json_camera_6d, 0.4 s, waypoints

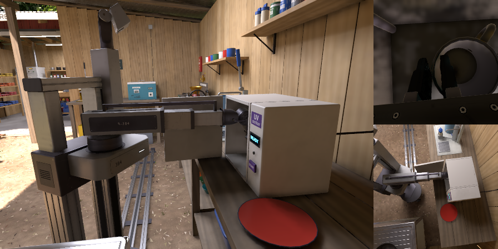R 364 98 1004, 60 73 33, 25 22 -94, 17. Base. Camera 423, -2 -97 -23
{"arm": {"position": [0.364, 0.098, 1.004], "rotation": [0.761, -0.647, 0.054, 0.251, 0.216, -0.944], "gripper": 0.017}, "base": [0.000, 0.000, 0.000]}

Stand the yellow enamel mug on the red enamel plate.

{"arm": {"position": [0.364, 0.096, 1.004], "rotation": [0.759, -0.648, 0.053, 0.251, 0.216, -0.944], "gripper": 0.000}, "base": [0.000, 0.000, 0.000]}
